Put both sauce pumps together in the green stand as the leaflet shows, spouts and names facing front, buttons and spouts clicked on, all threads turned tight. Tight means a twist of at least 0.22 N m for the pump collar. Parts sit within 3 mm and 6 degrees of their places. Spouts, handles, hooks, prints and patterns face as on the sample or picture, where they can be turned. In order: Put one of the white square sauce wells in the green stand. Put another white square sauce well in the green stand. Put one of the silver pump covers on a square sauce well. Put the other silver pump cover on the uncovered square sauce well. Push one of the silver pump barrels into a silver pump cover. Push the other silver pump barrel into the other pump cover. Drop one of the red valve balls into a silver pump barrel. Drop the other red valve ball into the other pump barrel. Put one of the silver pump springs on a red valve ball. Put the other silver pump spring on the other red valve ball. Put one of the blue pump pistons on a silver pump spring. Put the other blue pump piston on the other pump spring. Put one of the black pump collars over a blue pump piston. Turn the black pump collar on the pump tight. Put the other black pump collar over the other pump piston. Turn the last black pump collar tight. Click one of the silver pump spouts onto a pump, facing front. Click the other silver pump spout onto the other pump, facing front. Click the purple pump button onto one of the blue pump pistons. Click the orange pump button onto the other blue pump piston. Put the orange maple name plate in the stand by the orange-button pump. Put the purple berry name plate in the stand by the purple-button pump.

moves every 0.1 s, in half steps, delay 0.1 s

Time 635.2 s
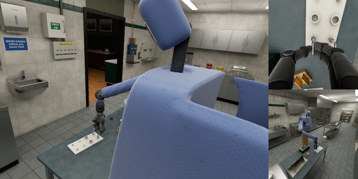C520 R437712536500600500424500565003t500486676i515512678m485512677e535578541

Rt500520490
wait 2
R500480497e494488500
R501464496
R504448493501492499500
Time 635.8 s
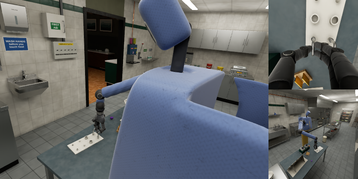C520 R437710536499600500424500565003t500486676i515511678m485512677e535577541

R508444485501482499500
R517452472500460500500
R529466459500440500500e520468507
R534474450500430500500e516470506
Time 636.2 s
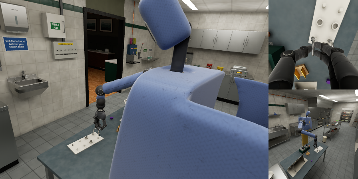C520 R439700532499600500412499547003t500486675i515511678m485512677e538571542

R533474449500428500500e512472505
R534476447500426497500e517476505
R533476449499426499500e513478504
R534476447499426499500e513476504
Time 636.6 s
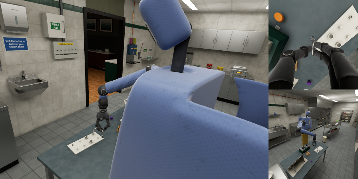C520 R446695522499600501400499496003t500486675i515511678m485512677e542564544

R533476449499426499500e510476504
R536478449500426500500e513480504
R533474452500428500500e516474503
R534476453499428499500
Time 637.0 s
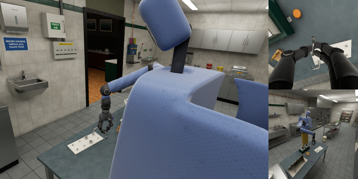C520 R454691511499600500417499445003t500486675i515511678m485512677e545558545

R537478456500426497500
R536476463500426500500
R538476464500426500500e520476502
R539476468499428499500
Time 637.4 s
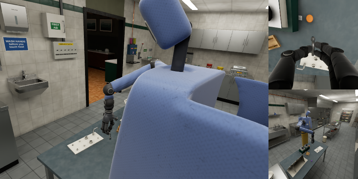C520 R461687503499600500457500410003t500486675i515511678m485512677e549553545

R540474474500426497500
R541478481500426497500
R542476484500426500500e536476502
R543476488500428500500
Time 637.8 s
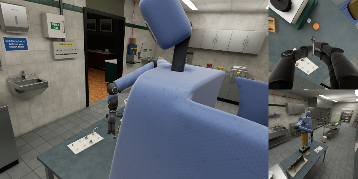C520 R470682499500600500509500400003t500486675i515511678m485512677e553548545

R545476492500428500500
R544478496499426499500
R544476502499426499500e547484499
R546476506501426499500e550480499
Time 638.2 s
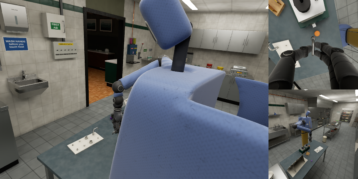C520 R479678498499600499559500419003t500486675i515511678m485512677e562544546

R550476510501426499500e558482498
R550476513500426500500e565486497
R552476520500426500500
R552476523500426500500
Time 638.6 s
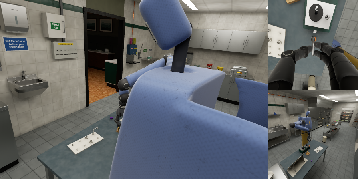C520 R490673501499600500592500461003t500486675i515511678m485512677e574540545

R551476524501426499500
R551478524501426499500e573492491
R551476524501426499500e573492488
R551476524500426500500e578498485
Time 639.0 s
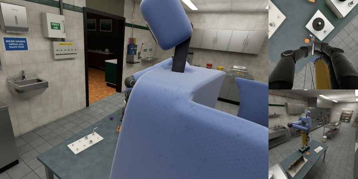C520 R501669507500600500599500514003t500486675i515511678m485512677e589538544

R551476524499426499500
R552476526501426499500
R552482526501428499500
R545506522501436499500e562516485
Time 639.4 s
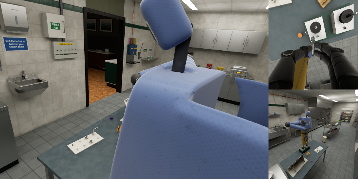C520 R512664513500600500578500563003t500486675i515511678m485512677e606538540

R536532517501446499500e543530491
R522542509501466499500e530540497
R509538502e511538499
R501520499500498500500e508520500
